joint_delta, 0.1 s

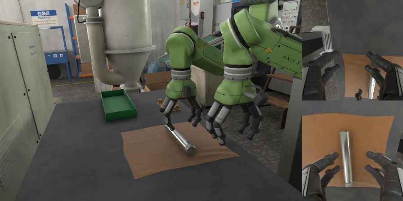R joints -20 -18 59 75 113 155 -48, 438 -72 58, 0 -1 -100, -100 -2 0, 62, tips 18 -39 147, 18 39 146, -18 39 146, -18 -39 146. L joints -20 -45 82 78 116 153 -45, 365 95 86, 0 -1 -100, 100 0 0, 62, tips 18 39 147, 18 -39 146, -18 -39 146, -18 39 146. Torso joints 737. Base. Camera 675 510 358, -22 -92 -33, -97 25 -5

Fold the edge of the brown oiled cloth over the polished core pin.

R538394544567488502460501t500500500i500500500m500500500r500500500 L496504491505502495507501t500500500i500500500m500500500r500500500 B500500500
